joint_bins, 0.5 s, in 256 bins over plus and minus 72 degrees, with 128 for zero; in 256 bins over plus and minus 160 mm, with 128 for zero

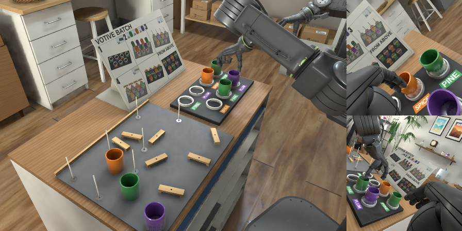R joints 82 72 -84 94 138 -52 -46, 520 -257 187, -3 44 -90, 59 73 34, 81, tips 13 -10 103, 18 89 104, 3 90 105, -11 90 102, -24 88 86. L joints 111 11 -123 98 70 -70 113, 553 23 119, 1 0 -100, -93 -36 -1, 70, tips 12 2 105, 20 -81 106, 5 -80 106, -8 -33 53, -18 -33 47. Torso joints 633. Base. Camera -129 807 662, 63 -46 -62, -59 -81 1

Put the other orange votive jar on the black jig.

128 128 128 128 128 128 128 255 128 128 128 128 128 128 128 128 128 128 128 128 128 128 128 142 164 116 156 118 133 121 222 128 128 128 128 128 128 128 128 128 128 128 129 128 128 130 127 128 128 128
